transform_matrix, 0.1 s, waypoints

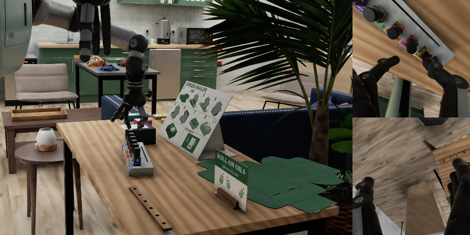R 365 -303 499, 0 0 -100, 0 100 0, 126, tips 0 -75 145, 23 74 147, 0 74 147, -23 74 147. L 418 462 154, -1 2 -100, 71 -70 -2, 38, tips 0 28 145, 23 -100 131, 0 -28 147, -23 -100 131. Base. Camera 487 -1164 566, 5 97 -22, 100 -5 3
right matrix: -1.000 0.000 -0.002 0.365 0.000 1.000 -0.001 -0.303 0.002 -0.001 -1.000 0.499; gripper: 0.126; thumb: 0.000 -0.075 0.145; index: 0.023 0.074 0.147; middle: 0.000 0.074 0.147; ring: -0.023 0.074 0.147
left matrix: 0.701 0.713 -0.008 0.418 0.713 -0.701 0.025 0.462 0.012 -0.023 -1.000 0.154; gripper: 0.038; thumb: 0.000 0.028 0.145; index: 0.023 -0.100 0.131; middle: 0.000 -0.028 0.147; ring: -0.023 -0.100 0.131
base: 0.000 0.000 0.000

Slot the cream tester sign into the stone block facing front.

right matrix: -1.000 0.000 -0.001 0.366 0.000 1.000 -0.001 -0.303 0.001 -0.001 -1.000 0.499
left matrix: 0.702 0.712 0.006 0.419 0.712 -0.702 0.005 0.462 0.007 0.001 -1.000 0.159; gripper: 0.039; index: 0.023 -0.103 0.129; middle: 0.000 -0.028 0.146; ring: -0.023 -0.102 0.129
base: 0.000 0.001 0.000
